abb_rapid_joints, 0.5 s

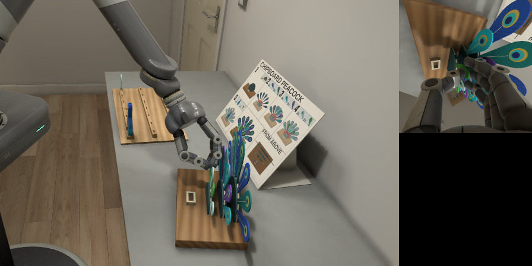R joints -81 42 -52 122 -40 11 53, 593 201 130, 63 -24 -74, 74 46 49, 5, tips 0 -12 175, 30 5 176, 0 16 179, -30 7 176. Torso joints 752. Base. Camera 672 -567 694, -12 84 -53, 97 21 11
MoveAbsJ [-80.7,41.8,-52.0,122.1,-39.7,11.3,52.8], vmax, fine, tool0;
g_MoveTo 4.9;
Set_thumb [0.0,-12.0,175.0];
Set_index [30.3,4.8,175.8];
Set_middle [0.0,16.2,179.4];
Set_ring [-30.3,7.4,175.9];
Set_torso [752.2];
Set_base [0.0,0.0,0.0];

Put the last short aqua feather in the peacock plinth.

MoveAbsJ [-84.5,38.3,-52.2,122.4,-40.3,16.9,50.9], vmax, fine, tool0;
g_MoveTo 11.8;
Set_thumb [0.0,-18.4,176.0];
Set_index [30.3,16.9,178.1];
Set_middle [0.0,17.1,178.5];
Set_ring [-30.3,16.6,178.2];
